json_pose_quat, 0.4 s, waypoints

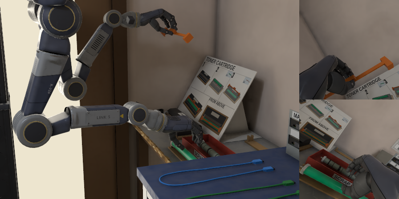R 482 -132 71, 45 12 -89, 89 -1 45, 34, tips 15 22 124, 21 72 126, 4 72 125, -13 72 122, -28 74 109. L 560 217 407, 76 -9 -64, -64 0 -76, 7, tips 15 -35 124, 21 -57 126, 4 -58 125, -12 -59 122, -28 -54 109. Base. Camera -38 -1297 557, 30 92 -26, 95 -32 -1
{"right": {"position": [0.482, -0.132, 0.071], "rotation": [0.121, 0.680, 0.693, 0.205], "gripper": 0.034, "thumb": [0.015, 0.022, 0.124], "index": [0.021, 0.072, 0.126], "middle": [0.004, 0.072, 0.125], "ring": [-0.013, 0.072, 0.122], "little": [-0.028, 0.074, 0.109]}, "left": {"position": [0.560, 0.217, 0.407], "rotation": [0.269, -0.626, 0.655, -0.326], "gripper": 0.007, "thumb": [0.015, -0.035, 0.124], "index": [0.021, -0.057, 0.126], "middle": [0.004, -0.058, 0.125], "ring": [-0.012, -0.059, 0.122], "little": [-0.028, -0.054, 0.109]}, "base": [0.000, 0.000, 0.000]}

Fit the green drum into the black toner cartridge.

{"right": {"position": [0.478, -0.132, 0.069], "rotation": [0.123, 0.679, 0.693, 0.206], "middle": [0.004, 0.071, 0.125]}, "left": {"position": [0.561, 0.217, 0.406], "gripper": 0.000, "thumb": [0.017, -0.054, 0.118], "index": [0.020, -0.043, 0.121], "middle": [0.005, -0.054, 0.124], "ring": [-0.013, -0.057, 0.121]}}
